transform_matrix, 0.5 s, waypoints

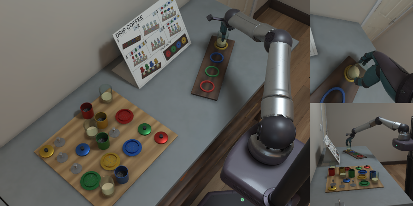R 588 -551 949, 0 0 -100, 53 -85 0, 51, tips 15 14 124, 24 80 125, 7 80 125, -10 43 56, -22 42 51. Base. Camera -35 720 2180, 39 -46 -80, -76 -65 0
matrix: 0.850 0.527 0.000 0.588 0.527 -0.850 0.001 -0.551 0.000 -0.001 -1.000 0.949; gripper: 0.051; thumb: 0.015 0.014 0.124; index: 0.024 0.080 0.125; middle: 0.007 0.080 0.125; ring: -0.010 0.043 0.056; little: -0.022 0.042 0.051
base: 0.000 0.000 0.000

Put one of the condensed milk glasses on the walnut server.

matrix: 0.850 0.527 0.000 0.587 0.527 -0.850 0.001 -0.552 0.001 -0.001 -1.000 0.946; gripper: 0.053; thumb: 0.015 0.012 0.124; index: 0.024 0.083 0.125; middle: 0.007 0.082 0.125; ring: -0.010 0.043 0.055
